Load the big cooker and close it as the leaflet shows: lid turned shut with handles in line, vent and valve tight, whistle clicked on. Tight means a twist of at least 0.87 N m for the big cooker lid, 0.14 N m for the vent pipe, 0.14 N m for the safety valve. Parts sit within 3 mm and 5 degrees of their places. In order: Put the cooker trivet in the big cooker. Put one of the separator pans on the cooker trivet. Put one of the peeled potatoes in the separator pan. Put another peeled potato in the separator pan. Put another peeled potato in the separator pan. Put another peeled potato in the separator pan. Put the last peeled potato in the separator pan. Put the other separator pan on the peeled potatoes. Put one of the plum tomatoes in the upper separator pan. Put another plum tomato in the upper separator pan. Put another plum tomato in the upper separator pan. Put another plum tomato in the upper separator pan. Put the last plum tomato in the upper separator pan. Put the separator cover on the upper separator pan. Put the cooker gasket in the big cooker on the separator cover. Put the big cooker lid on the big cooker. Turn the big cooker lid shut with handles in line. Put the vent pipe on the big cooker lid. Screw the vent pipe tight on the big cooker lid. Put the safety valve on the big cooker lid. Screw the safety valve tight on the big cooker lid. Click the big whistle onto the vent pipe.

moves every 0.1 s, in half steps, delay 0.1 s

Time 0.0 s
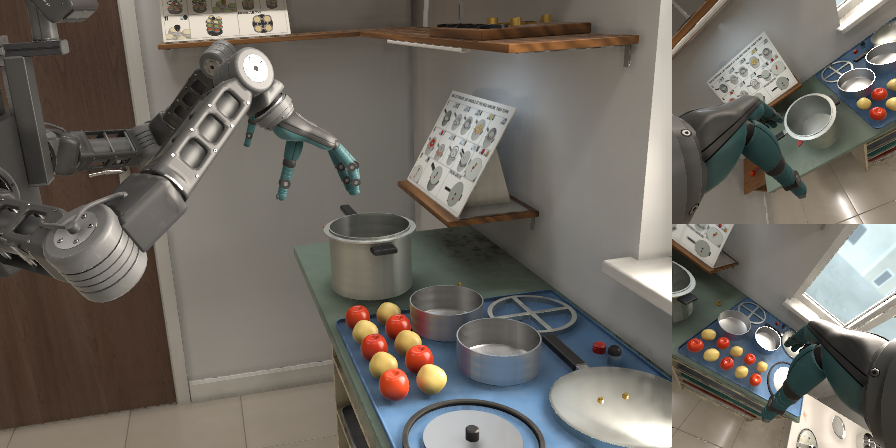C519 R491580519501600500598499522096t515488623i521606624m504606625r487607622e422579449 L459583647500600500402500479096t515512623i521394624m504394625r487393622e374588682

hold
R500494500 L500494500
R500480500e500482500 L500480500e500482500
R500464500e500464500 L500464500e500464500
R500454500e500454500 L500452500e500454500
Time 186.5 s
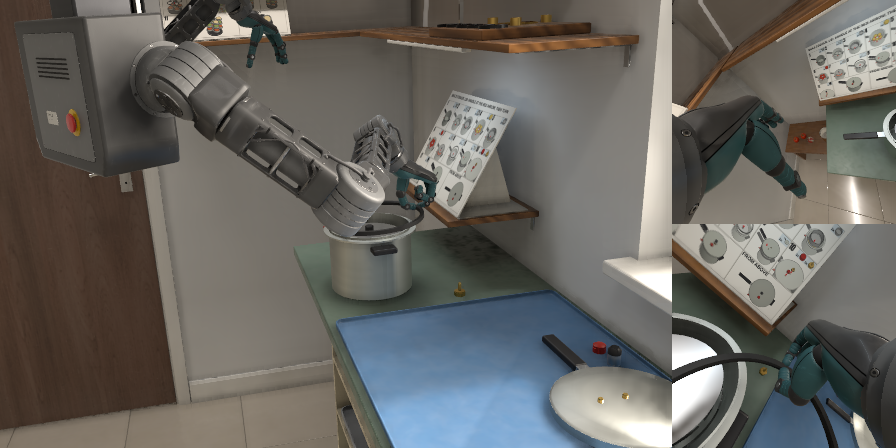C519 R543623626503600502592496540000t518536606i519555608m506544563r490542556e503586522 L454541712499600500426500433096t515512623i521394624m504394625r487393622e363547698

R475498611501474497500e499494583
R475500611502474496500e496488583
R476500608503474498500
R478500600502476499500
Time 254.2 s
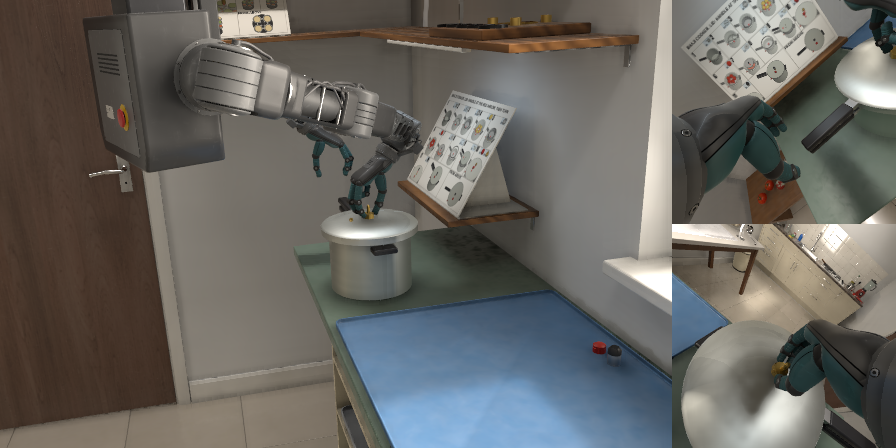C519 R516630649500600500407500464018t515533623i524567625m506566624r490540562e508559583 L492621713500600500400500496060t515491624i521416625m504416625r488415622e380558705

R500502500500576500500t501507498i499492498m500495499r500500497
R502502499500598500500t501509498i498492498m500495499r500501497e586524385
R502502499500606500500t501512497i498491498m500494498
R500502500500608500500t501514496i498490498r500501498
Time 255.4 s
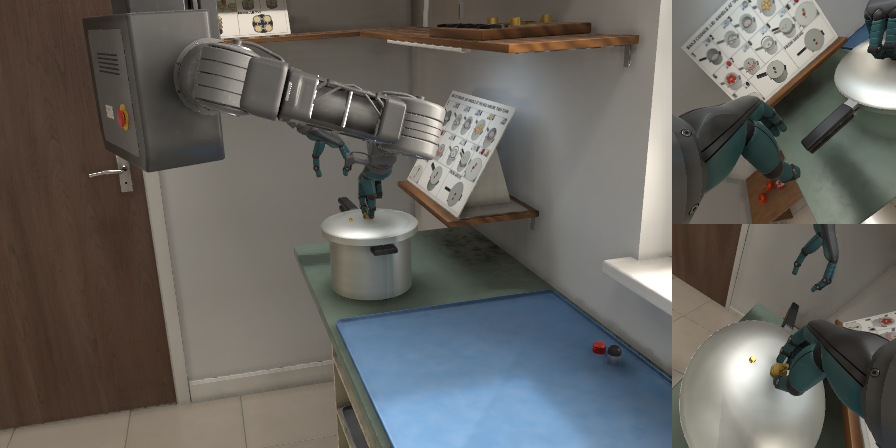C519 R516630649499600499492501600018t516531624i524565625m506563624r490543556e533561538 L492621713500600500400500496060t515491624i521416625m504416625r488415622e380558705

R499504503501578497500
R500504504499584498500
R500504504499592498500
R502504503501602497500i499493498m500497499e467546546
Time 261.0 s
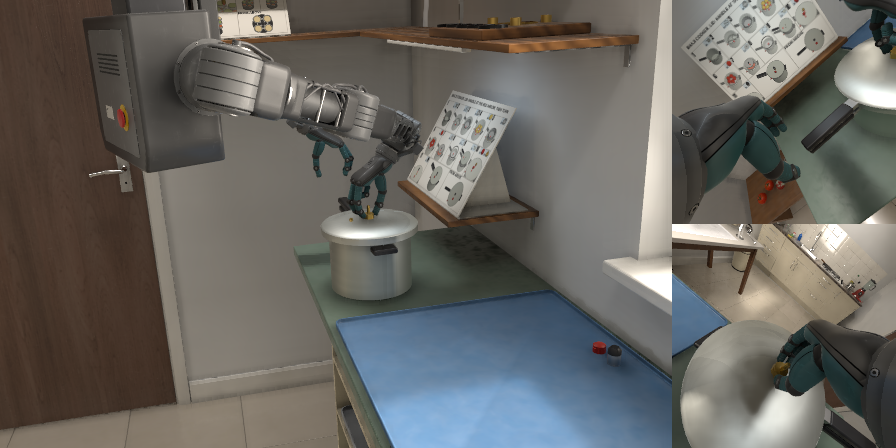C519 R516630649500600500407500463019t515532623i523567625m506566625r490541563e507559583 L492621713500600500400500496060t515491624i521416625m504416625r488415622e380558705

R502502499500516500500t501513496i499491498m500492497
R502502499500552500500r500500497e563512437
R502502499499582498500t501514496i499490498
R502502499499598498500r500501497
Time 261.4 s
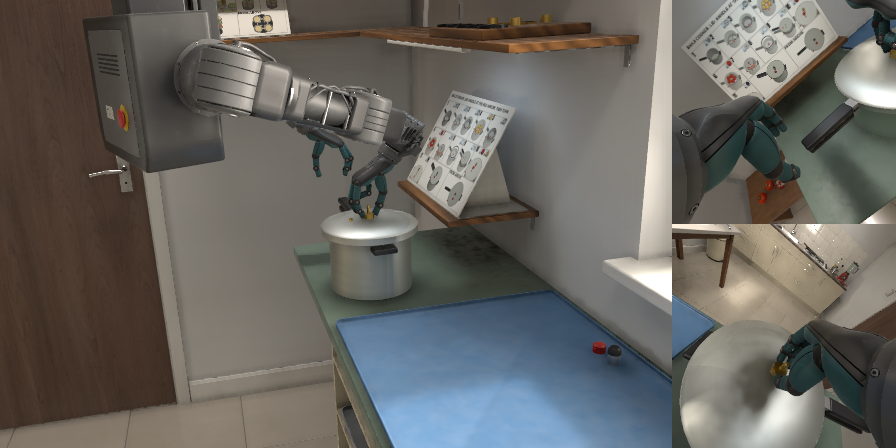C519 R516630649500600500401500487018t515533623i524567625m506565624r490541560e513560577 L492621713500600500400500496060t515491624i521416625m504416625r488415622e380558705

R500502500500606500500e567522379
R500502500501608502500
R500502500501604502500t502514495i498490497r500501498
R498502501503592501500e532492422
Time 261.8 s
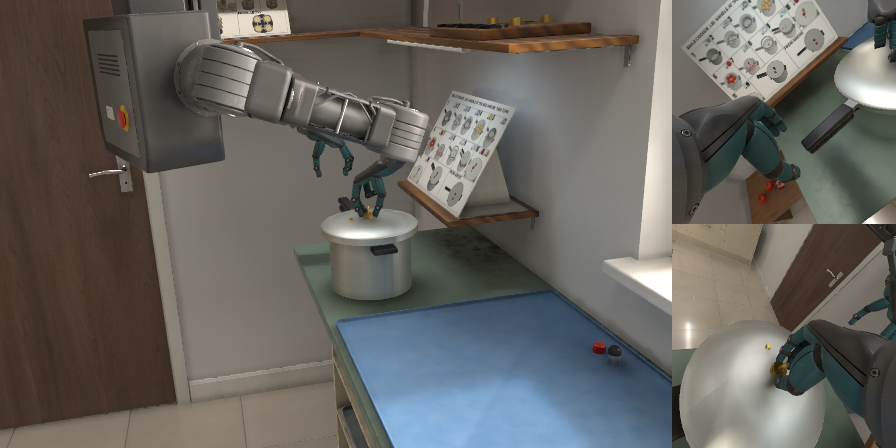C519 R516630649500600499425501566018t515532623i525566625m506563624r490542557e529565549 L492621713500600500400500496060t515491624i521416625m504416625r488415622e380558705

R498502501503580501500
R498502501500572500500t503516495m500496499r500501500e514490460
R499502503500568500500
R499504503500568500500
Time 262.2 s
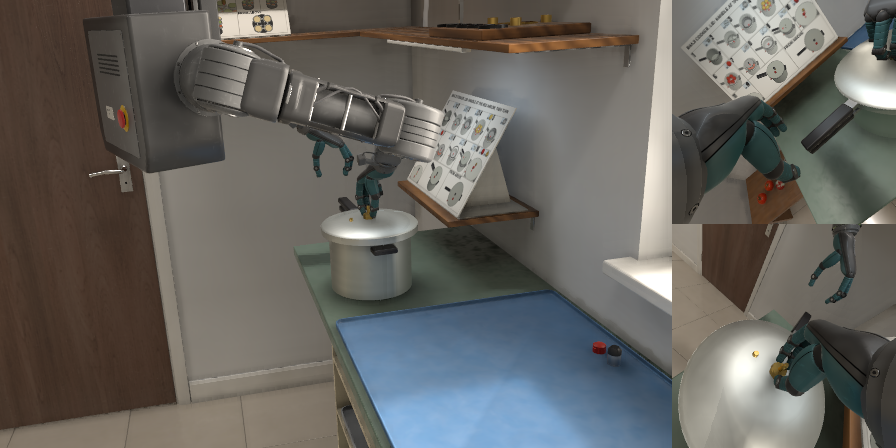C519 R516630649500600499465501594017t515531623i524565625m506562624r490543556e533562540 L492621713500600500400500496060t515491624i521416625m504416625r488415622e380558705

R498504501500568500500
R497504502500572500500
R498504504500578500500
R498504505502586499500
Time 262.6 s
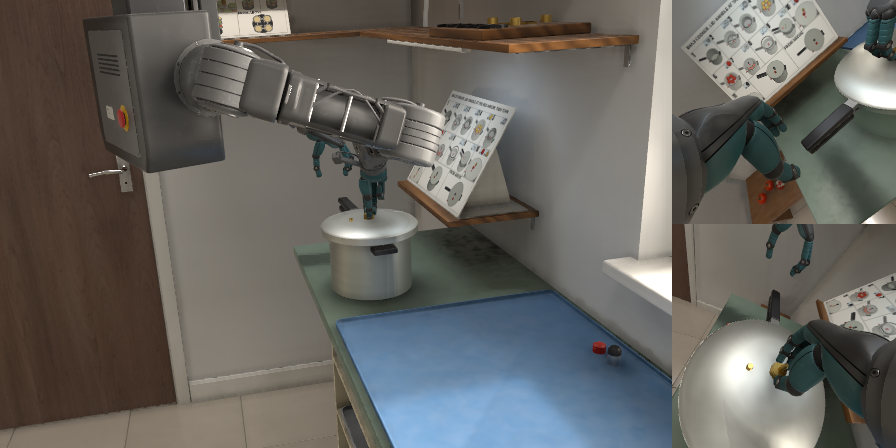C519 R516630649499600499524501597017t515531623i524565625m506562624r490543556e532565538 L492621713500600500400500496060t515491624i521416625m504416625r488415622e380558705

R498504505501596497500
R500504504499604498500
R501504506499608498500i498494498m501498499e454540570
R503504505499608498500
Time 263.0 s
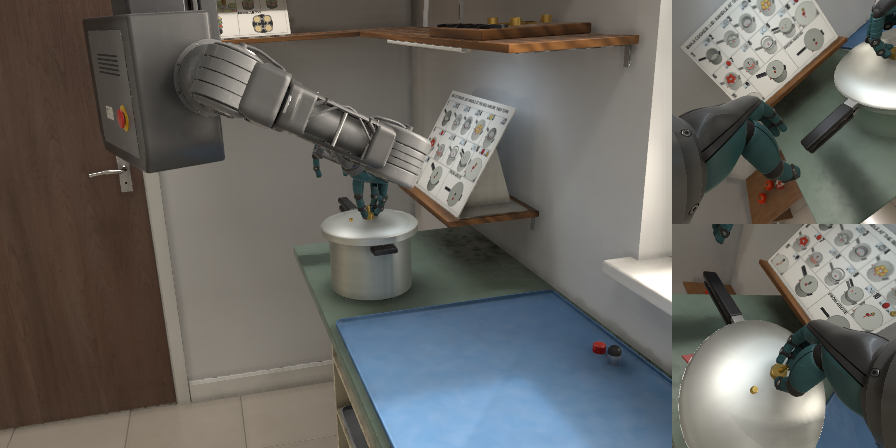C519 R516630649499600500583501556017t512530623i524563624m506562624r490543556e524575547 L492621713500600500400500496060t515491624i521416625m504416625r488415622e380558705

R503504505498608497500t507518495m500498500
R502504503498592497500e443522574
R502504503500552496500
Rt509518494i499496499m500496498
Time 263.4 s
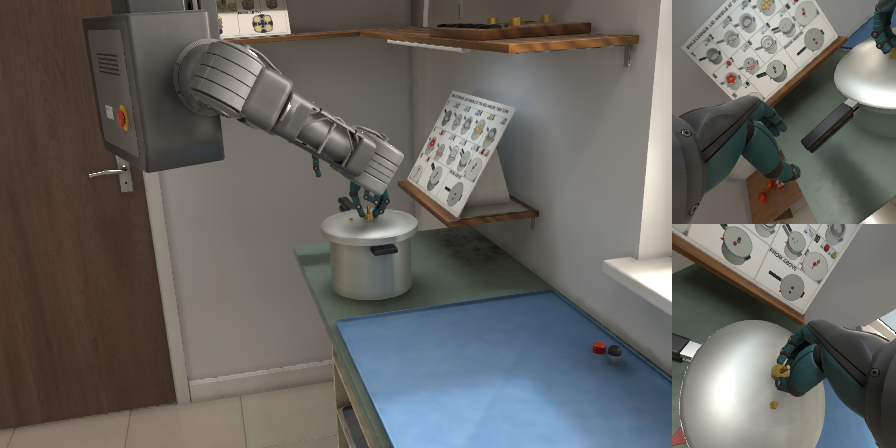C519 R515630649499600500600501498017t512530623i523563624m506563624r490543556e514580560 L492621713500600500400500496060t515491624i521416625m504416625r488415622e380558705

hold
hold
Rt505511497i500497499m500498499
R505502504t500502500i500499500m500499500
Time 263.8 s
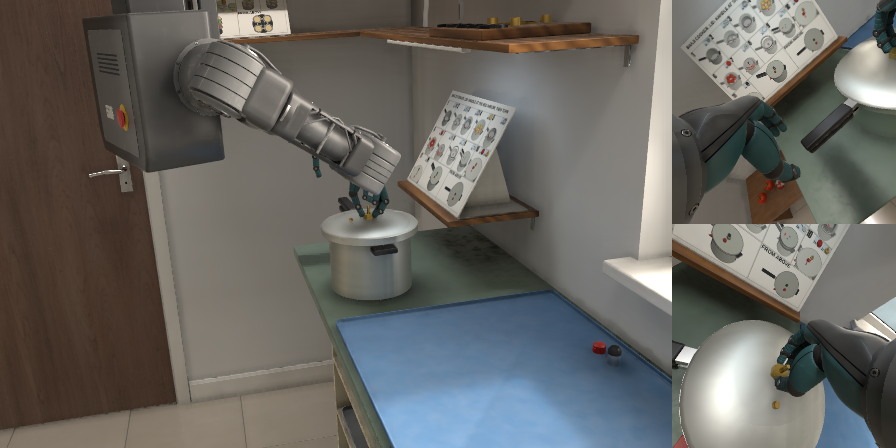C519 R515630649500600500600500497018t513530623i523564624m506563624r490543556e514580561 L492621713500600500400500496060t515491624i521416625m504416625r488415622e380558705

Rt500498500i500501500m500502500
Rt500497500i500504500m500504500
Rt502493500i500508500m500509500r500499501
Rt504493501i500506501m500508501r500499505
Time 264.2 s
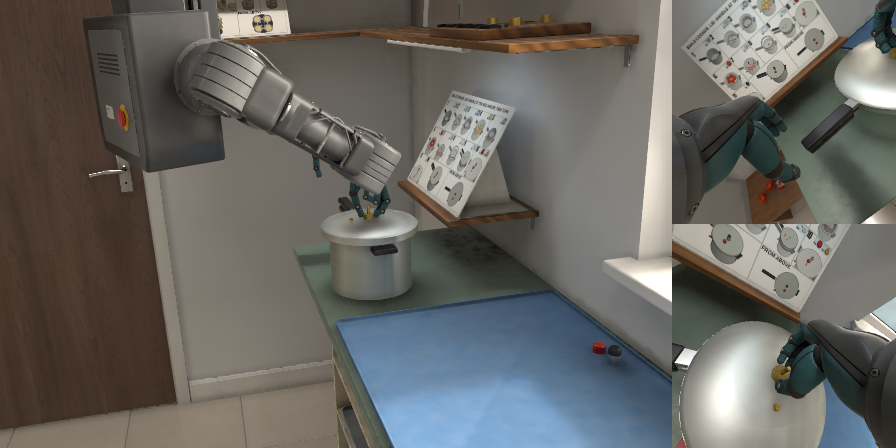C519 R516630649500600500600500497028t511525624i523568624m506567624r490543556e514580561 L492621713500600500400500496060t515491624i521416625m504416625r488415622e380558705

Rt504493501i501504501r500497506
R500500500t502498501i501502501m501503501r500498507
R500500500500484500500i501502500r500499505
R500500500501444502500t500501500
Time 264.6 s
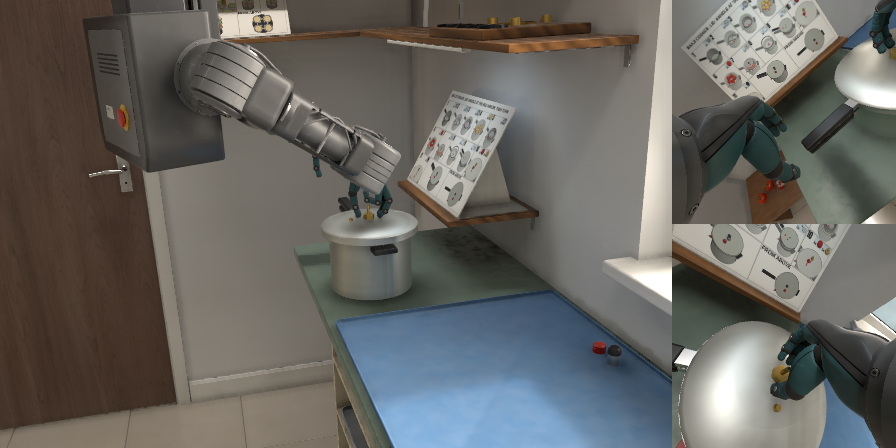C519 R516630649500600500600500501038t515520625i524572625m506573625r490540564e515579560 L492620713500600500400500496060t515491624i521416625m504416625r488415622e380558705

R502500499501410502500i500501500e556476432
R502500496501396502500r500500501
R500498500501394502500e552464422
R498498501501392502500
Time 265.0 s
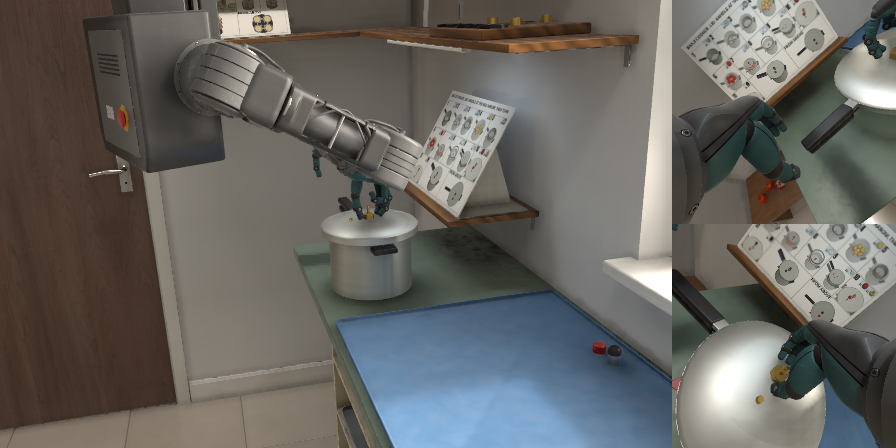C519 R516630649500600499575500567038t515520625i524573625m507573625r490540566e526574545 L492621713500600500400500496060t515491624i521416625m504416625r488415622e380558705

R500498500501396502500e537456447
R502498499504406502500e532448468
R502500499504414502500e529442486
R500498500501422502500
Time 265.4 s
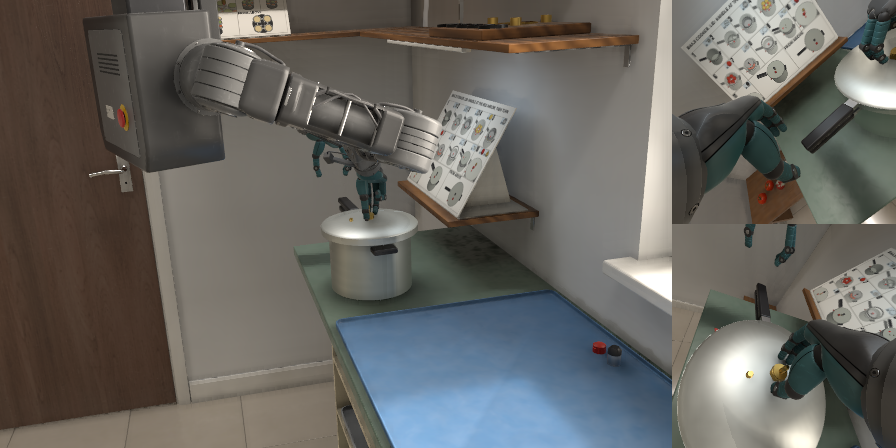C519 R516630649500600499513501599038t515520625i524573625m507573625r490540566e533563538 L492621713500600500400500496060t515491624i521416625m504416625r488415622e380558705

R503498501501430502500
R502498503501434502500
R501498502501434502500
R499498503501430502500
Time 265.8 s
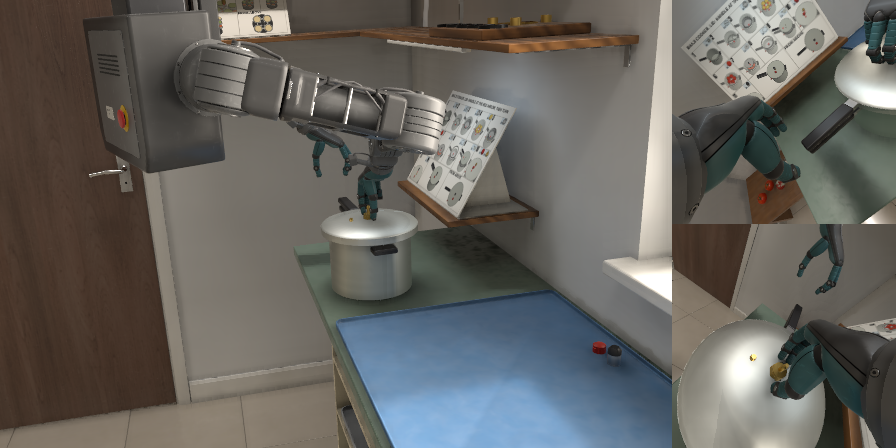C519 R516630649500600499463501593038t515520625i524573625m507573625r490540566e533559541 L492621713500600500400500496060t515491624i521416625m504416625r488415622e380558705

R498500501501428502500
R498500501503422501500
R500500500503410501500
R500500500500400500500
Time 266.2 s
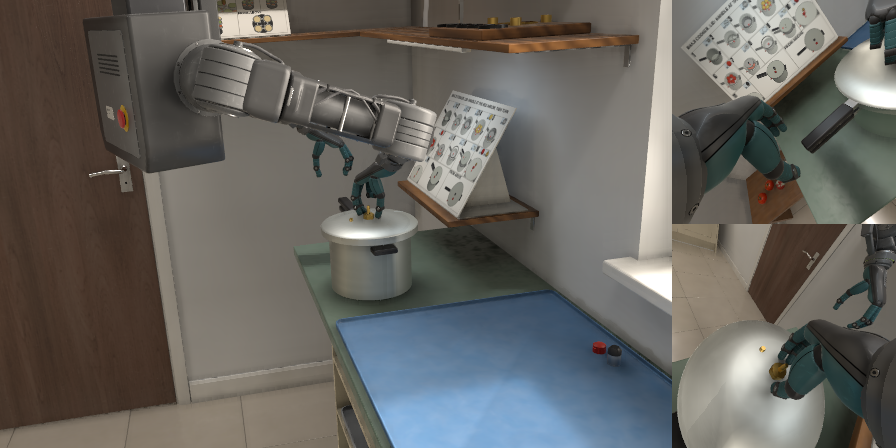C519 R516630649500600500417500556038t515520625i524573625m507573625r490540566e528564552 L492621713500600500400500496060t515491624i521416625m504416625r488415622e380558705

R499500503500396500500
R501500502502396499500
R500500500502402499500
R500500500499414498500
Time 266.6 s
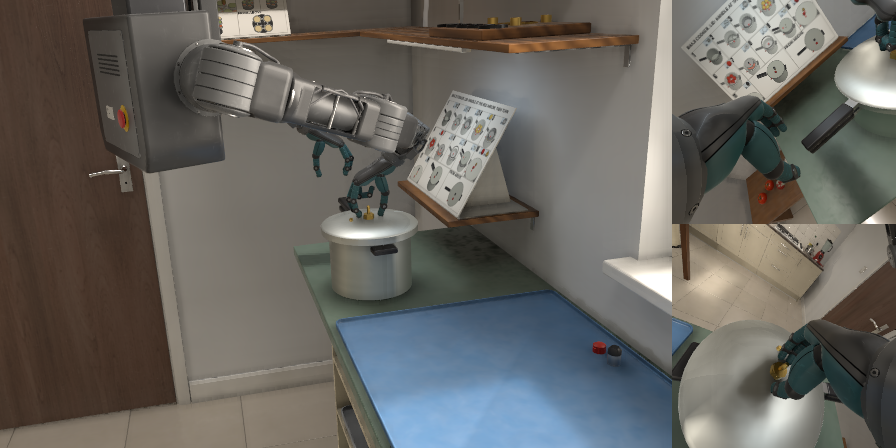C519 R516630649498600501401499484038t515520625i524573625m507573625r490540566e515561575 L492621713500600500400500496060t515491624i521416625m504416625r488415622e380558705

R501498502498448497500
hold
hold
R503500498
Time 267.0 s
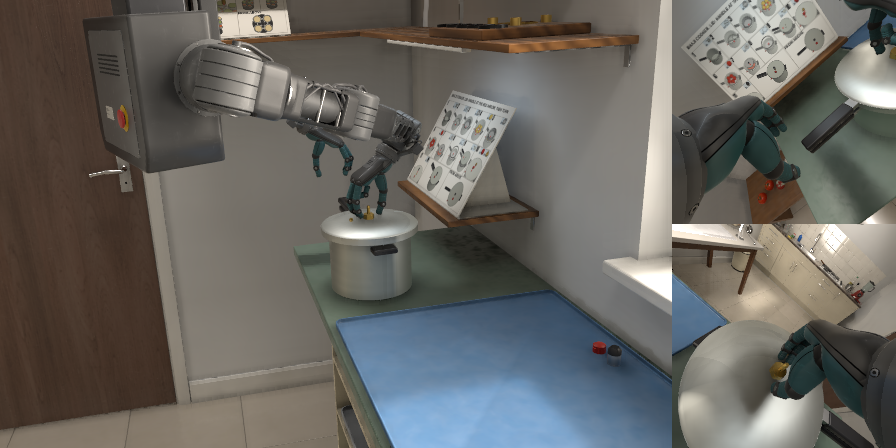C519 R516630649499600500407499463038t515520625i524573625m507573625r490540566e507559583 L493621713500600500400500496060t515491624i521416625m504416625r488415622e380558705

hold
hold
hold
Rt500502500i500499500m500499500
R500502500t500512500i500488500m500488500
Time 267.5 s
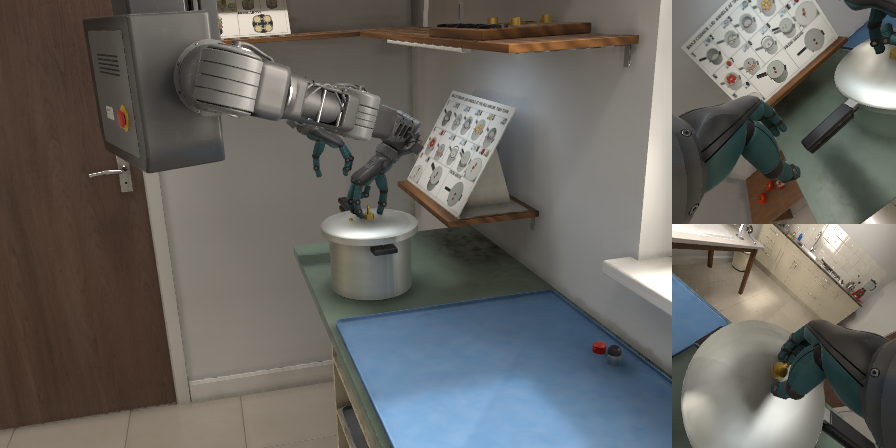C519 R516630649500600500407500463038t515520625i524573625m507573625r490540566e507559583 L492621713500600500400500496060t515491624i521416625m504416625r488415622e380558705

R500504500t500506499i500498500m500497500
Rt500504500i500497500m500497500
Rt500501499i499497499m500498499
Rt501509498i499492499m499493498r500500499
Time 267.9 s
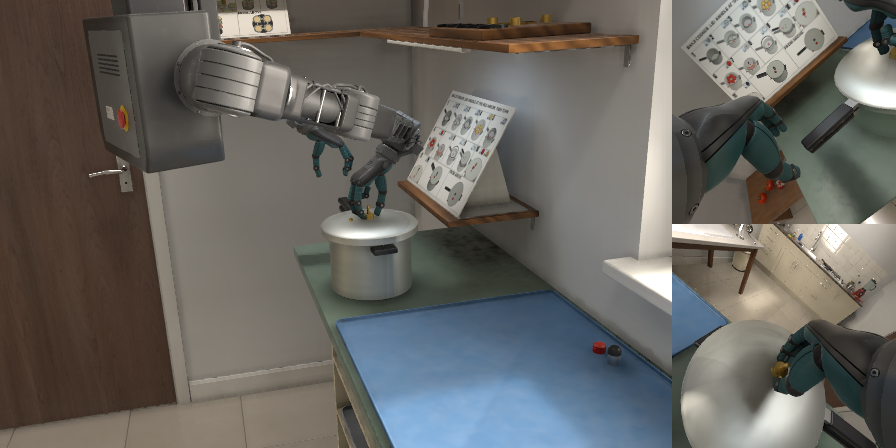C519 R516630649500600500407500463026t515528624i524569626m507568625r490540566e507559583 L492621713500600500400500496060t515491624i521416625m504416625r488415622e380558705

Rt501516496i499489498m499490497r500500497
R503500501t502518495i499488497m499490497
R503500501500506500500m500491497r500500497
R503502501500538500500i498488497m500490497r500500497e546504456
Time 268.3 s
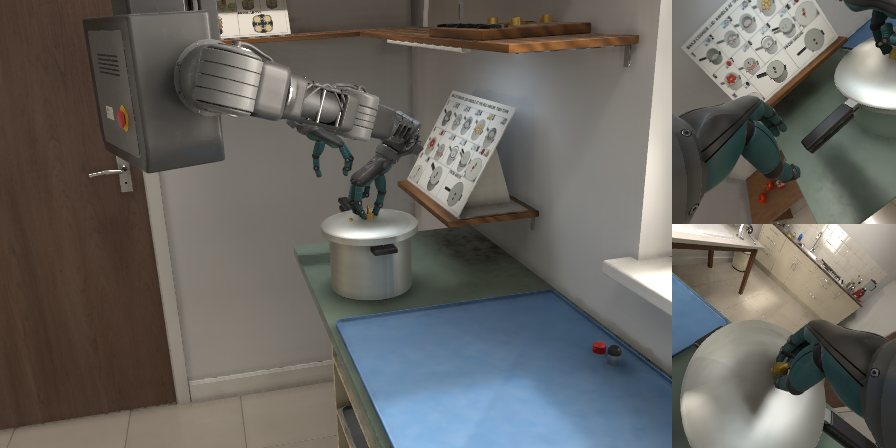C519 R516630649500600500407500463018t515532624i525566626m506565625r490540563e507559583 L492621713500600500400500496060t515491624i521416625m504416625r488415622e380558705

R502502499500572500500
R503502498500594500500t501516495r500500497
R502502499500604500500
R502502499500608500500r500501497e560516383
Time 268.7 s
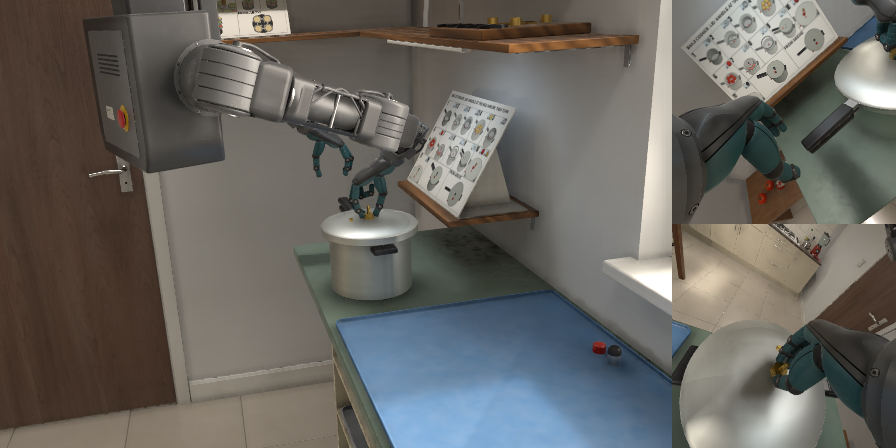C519 R516630649500600500401500516018t516532624i525566626m506564625r490540560e520562568 L492621713500600500400500496060t515491624i521416625m504416625r488415622e380558705

R503502501500608500500
R501502502501598502500
R501502502503584501500t500517494m500493497r500501498
R501502502502574499500
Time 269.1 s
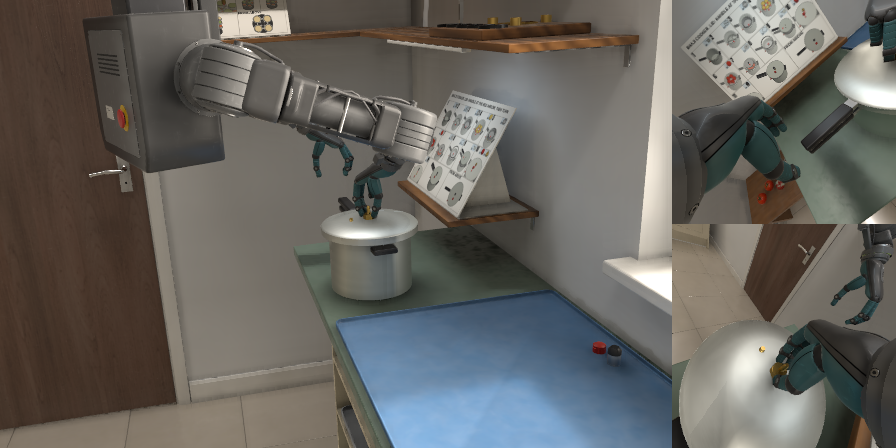C519 R516630649500600499443501582018t516531624i524565626m506563625r490542557e531563544 L492621713500600500400500496060t515491624i521416625m504416625r488415622e380558705

R501504502500570500500
R501504502500570500500
R501504502500568500500
R501504502502570499500i498491497m500495498r500501500
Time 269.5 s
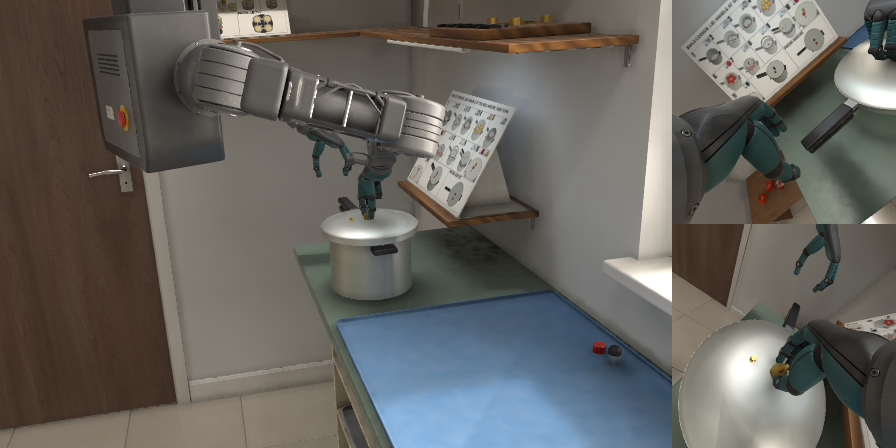C519 R516630649500600499491501600018t515530624i524564626m506562624r490542556e534560539 L492621713500600500400500496060t515491624i521416625m504416625r488415622e380558705

R501504502502576499500
R501504502502582499500
R502504503499592498500
R504504502499602498500
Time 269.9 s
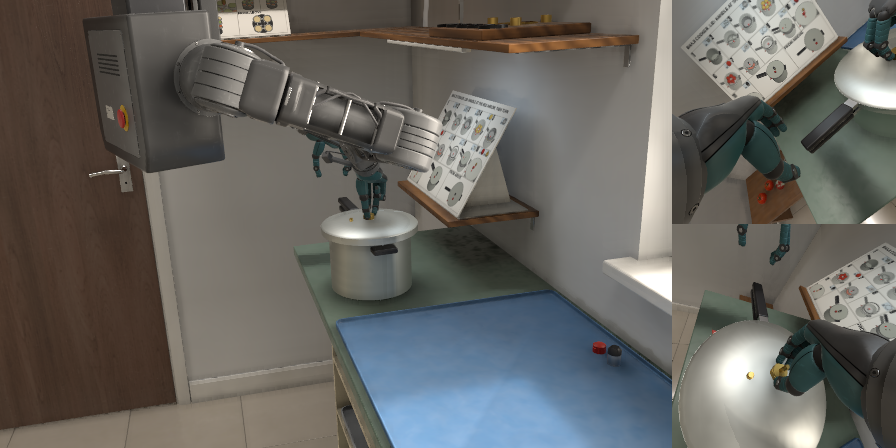C519 R516630649499600499549501587018t514529624i524563625m506562624r490543556e530568540 L492621713500600500400500496060t515491624i521416625m504416625r488415622e380558705

R504504502499608498500
R504504502501610497500e450538574
R504502502500608496500t505520494i498493498m500496499
R504502502498602497500
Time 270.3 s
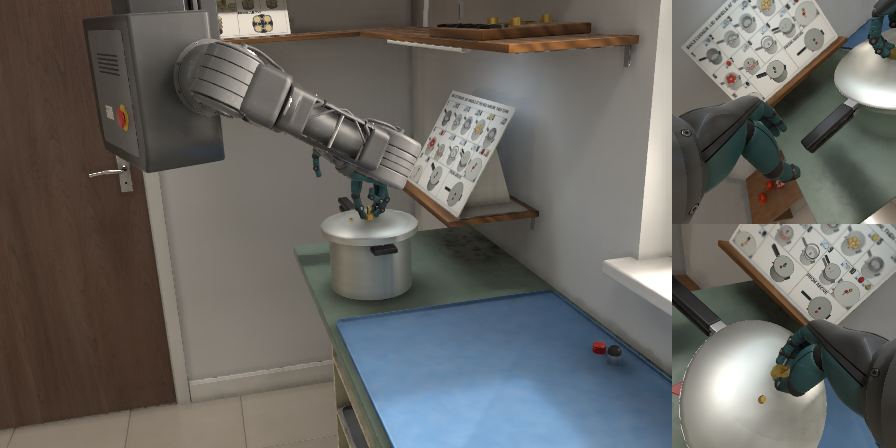C519 R516630649499600500596501527018t512529624i524562625m506562624r490543556e520577554 L492621713500600500400500496060t515491624i521416625m504416625r488415621e380558705

R503504501499568498500
R503502501499528498500
hold
Rt507520494m500495498
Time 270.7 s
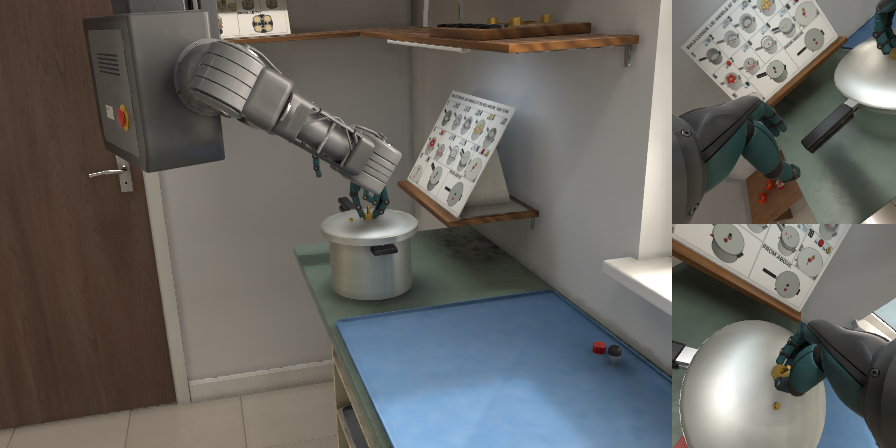C519 R516630649499600500600501497018t512529624i523563625m506563625r490543556e514579561 L492621713500600500400500496060t515491624i521416625m504416625r488415622e380558705

Rt506516495i499495498m500496498
Rt502506498i500498499m500498499
Rt499499500i500501500m500501500
Rt499497500i500503500m500503500
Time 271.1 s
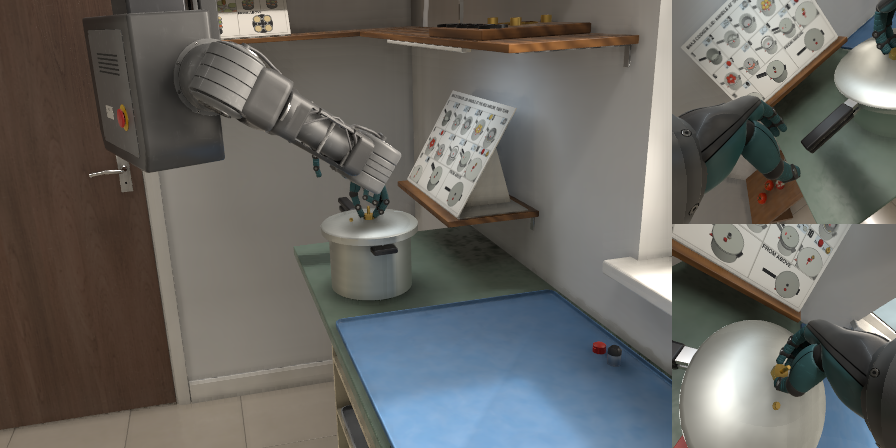C519 R516630649499600500600500497020t513528624i523563625m506563624r490543556e514579561 L492621713500600500400500496060t515491624i521416625m504416625r488415622e380558705

R504500502t500496500i500505500m500506500
Rt502493500i500508500m500510500r500498504
Rt503493500m500507501r500497506
Rt503496500i500504500m500504501r500497507
